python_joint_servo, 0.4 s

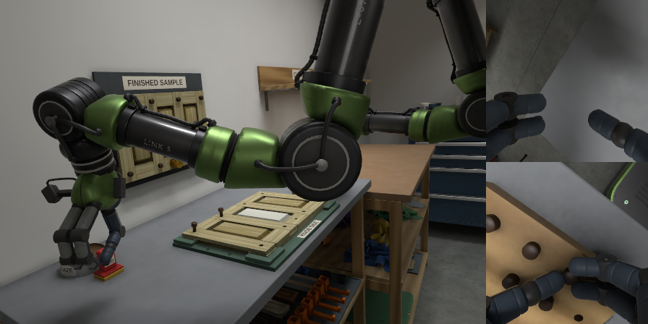R joints 12 -25 120 -29 -61 -135, 352 -329 13, 5 -5 -100, -64 76 -7, 4, tips 0 -11 129, 12 10 130, -12 10 131. L joints 28 9 103 19 -111 98, 452 438 92, -18 33 -93, 44 -81 -38, 36, tips 0 27 129, 12 -26 130, -12 -26 131. Torso joints 716. Base. Camera 3 678 320, 56 -81 -19, -83 -55 -9
right.servo_j([0.201, -0.439, 2.088, -0.510, -1.061, -2.356])
right.gripper.move(0.004)
right.move_thumb(0.000, -0.011, 0.129)
right.move_index(0.012, 0.010, 0.130)
right.move_middle(-0.012, 0.010, 0.131)
left.servo_j([0.486, 0.160, 1.793, 0.333, -1.929, 1.702])
left.gripper.move(0.036)
left.move_thumb(0.000, 0.027, 0.129)
left.move_index(0.012, -0.026, 0.130)
left.move_middle(-0.012, -0.026, 0.131)
torso.move(0.716)
base.move(0.000, 0.000, 0.000)

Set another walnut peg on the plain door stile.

right.servo_j([0.201, -0.440, 2.116, -0.502, -1.084, -2.371])
right.gripper.move(0.000)
right.move_thumb(0.000, -0.008, 0.128)
right.move_index(0.012, 0.009, 0.130)
right.move_middle(-0.012, 0.008, 0.129)
